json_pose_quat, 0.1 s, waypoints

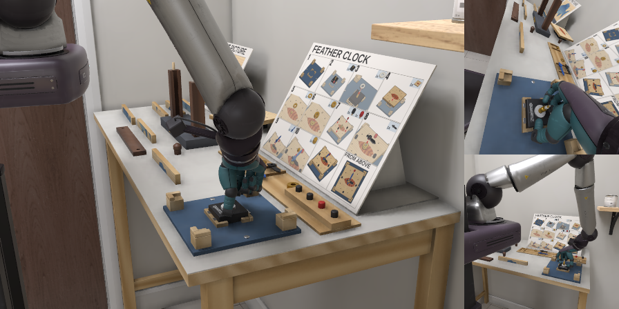R 397 -195 22, -9 1 -100, 33 94 -2, 22, tips 16 19 107, 17 70 107, 6 44 67, -10 41 59, -22 41 53. Base. Camera 240 -1010 410, 19 93 -32, 98 -20 -2
{"arm": {"position": [0.397, -0.195, 0.022], "rotation": [0.047, -0.170, -0.984, 0.003], "gripper": 0.022, "thumb": [0.016, 0.019, 0.107], "index": [0.017, 0.070, 0.107], "middle": [0.006, 0.044, 0.067], "ring": [-0.010, 0.041, 0.059], "little": [-0.022, 0.041, 0.053]}, "base": [0.000, 0.000, 0.000]}

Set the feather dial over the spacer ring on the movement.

{"arm": {"position": [0.397, -0.195, 0.026], "rotation": [0.044, -0.172, -0.984, 0.002], "gripper": 0.020, "thumb": [0.016, 0.023, 0.107], "index": [0.017, 0.072, 0.107], "middle": [0.006, 0.044, 0.074], "ring": [-0.010, 0.041, 0.063], "little": [-0.022, 0.040, 0.057]}}
